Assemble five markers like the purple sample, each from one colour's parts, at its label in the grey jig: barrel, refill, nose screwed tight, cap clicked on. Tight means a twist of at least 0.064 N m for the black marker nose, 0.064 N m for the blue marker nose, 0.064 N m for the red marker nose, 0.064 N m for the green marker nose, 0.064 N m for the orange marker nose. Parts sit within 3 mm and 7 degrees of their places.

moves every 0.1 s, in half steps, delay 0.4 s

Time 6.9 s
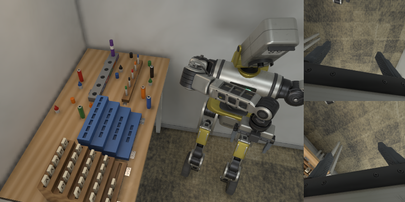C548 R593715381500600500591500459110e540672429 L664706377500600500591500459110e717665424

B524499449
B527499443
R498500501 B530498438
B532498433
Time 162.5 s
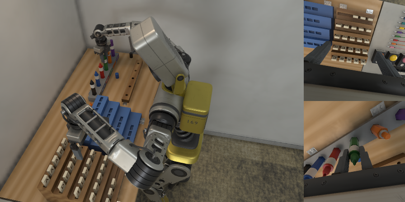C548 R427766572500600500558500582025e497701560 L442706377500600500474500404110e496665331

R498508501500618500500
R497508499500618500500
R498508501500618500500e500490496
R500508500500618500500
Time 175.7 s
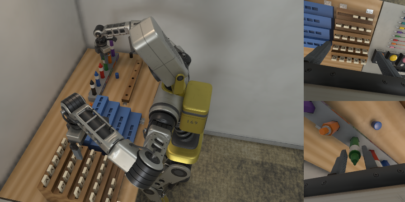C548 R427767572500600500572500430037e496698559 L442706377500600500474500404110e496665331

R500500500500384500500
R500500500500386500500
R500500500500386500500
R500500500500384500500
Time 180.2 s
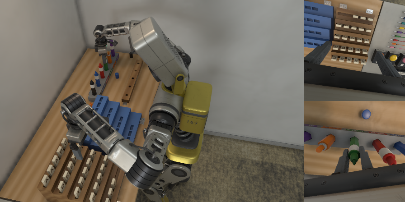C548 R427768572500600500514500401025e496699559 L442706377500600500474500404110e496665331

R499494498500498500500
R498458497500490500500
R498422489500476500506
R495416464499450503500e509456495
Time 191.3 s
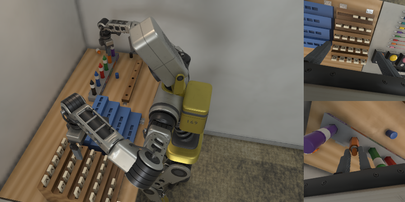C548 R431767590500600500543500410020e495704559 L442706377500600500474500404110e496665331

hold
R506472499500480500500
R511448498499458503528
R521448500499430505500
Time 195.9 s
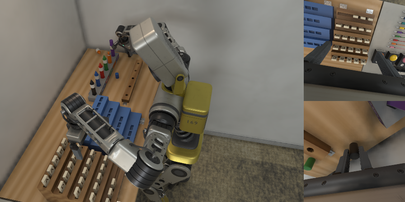C548 R464784612517597519425500566023e515710568 L442706377500600500474500404110e496665331

R450454399
R449456398
R449456398
R449456398
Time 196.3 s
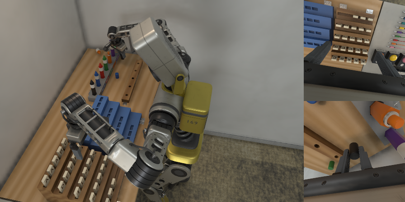C548 R452772589517597520425500566023e513704568 L442706377500600500474500404110e496665331

R448456400
R450456399
R449456398e441474451
R447456399e442472444
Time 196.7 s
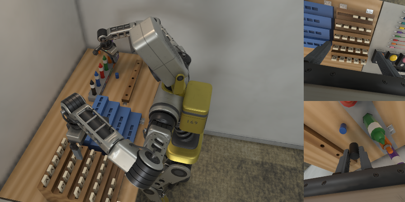C548 R441762567517597520425500566023e504699564 L442706377500600500474500404110e496665331

R448458400
R449474398
R450490399
R457502414
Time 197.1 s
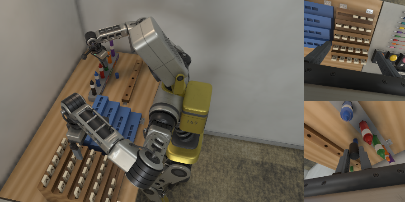C548 R430753545517597519425500566023e492695555 L442706377500600500474500404110e496665331

R467504436
R482504466
R496502489
R500500500
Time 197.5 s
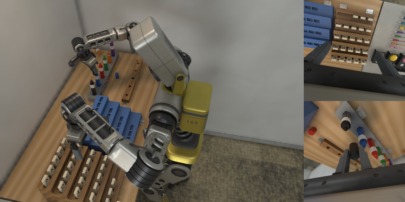C548 R419748523518597519425500566023e478692540 L442706377500600500474500404110e496665331

hold
hold
hold
R498516501
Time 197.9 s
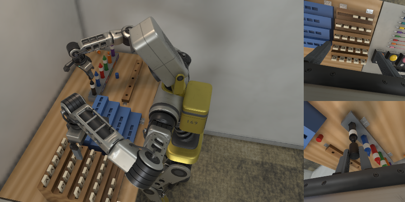C548 R416748517517597519425500566023e474693533 L442706377500600500474500404110e496665331

R498534501
R498540501
R500538500
R502542499
R500544500
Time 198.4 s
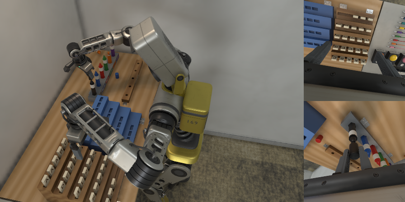C548 R416751517517597519425500566023e473694533 L442706377500600500474500404110e496665331

R501534502
R499528503500500500500
R499504503
R501480502
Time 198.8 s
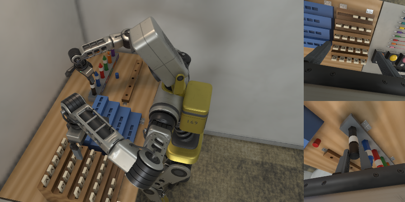C548 R416758517517597519425500566023e473698533 L442706377500600500474500404110e496665331

R501474502
hold
hold
hold
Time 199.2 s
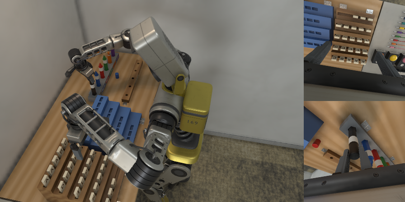C548 R416758517517597520425500566023e473698533 L442706377500600500474500404110e496665331

hold
R500510500
R500518500
R500518500
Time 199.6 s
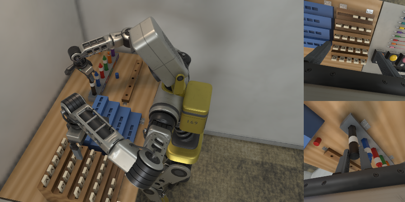C548 R416755517517597519425500566023e473696533 L442706377500600500474500404110e496665331

R501512502500500500521
R501506502
hold
hold
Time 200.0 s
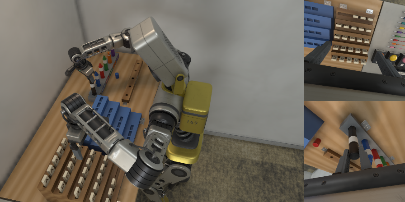C548 R416757517517597519425500566023e473697533 L442706377500600500474500404110e496665331

R500496500
R501472502500494500500
R504450507498486501504
R516456523497472502500
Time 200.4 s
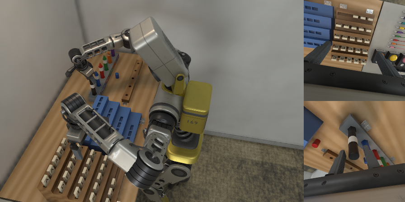C548 R416758517517597519425500566044e473698534 L442706377500600500474500404110e496665331

R528478544495456503500
R545496573490434503500e572490587
R559508593486416504500e597498603
R562522594485412502500
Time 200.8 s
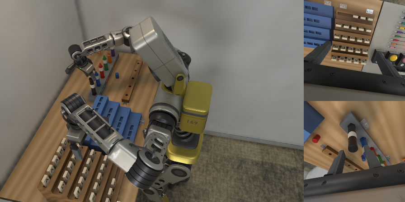C548 R416751518515597520420500560048e474695535 L442706377500600500474500404110e496665331

R556540583488414500500
R549564576489412497500
R547582572487408494500
R546592570486408492500
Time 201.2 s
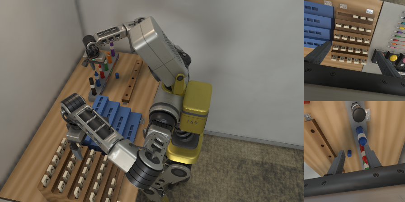C548 R425751532504598518402500521048e489693552 L442706377500600500474500404110e496665331

R541590566489412493500
R534578554493430492500
R526560540496450493500
R515532521498474497500
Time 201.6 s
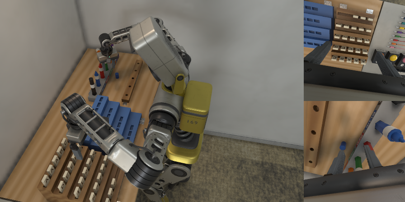C548 R438766551496600506414500448048e507701565 L442706377500600500474500404110e496665331

R505510509500492500500
hold
hold
R501522497
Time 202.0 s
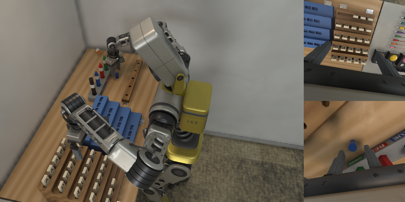C548 R445781562500600500446500416048e514708568 L442706377500600500474500404110e496665331

R500544496e489508497
R501544497
R500528500500500500460
R500516500500500500460
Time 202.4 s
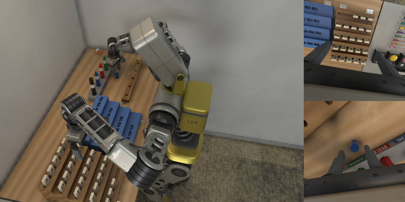C548 R445782562500600500448500415048e515709568 L442706377500600500474500404110e496665331

R500506500500500500461
hold
R498496497
R487464487
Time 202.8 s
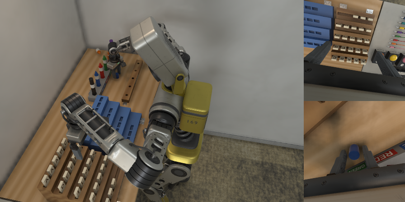C548 R445790562500600500447500415039e513711568 L442706377500600500474500404110e496665331

R473428474
R459404457
R450398446
R444398440
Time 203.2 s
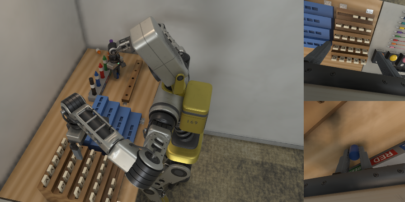C548 R445789561500600500447500415023e513711568 L442706377500600500474500404110e496665331

R442400441e443456466
R443402443e442454460
R446414444e444460456
R451450448
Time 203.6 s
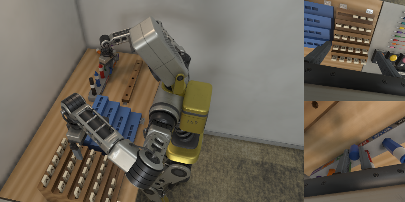C548 R435769551500600500447500415023e507705565 L442706377500600500474500404110e496665331

R459486457
R476504475
hold
hold
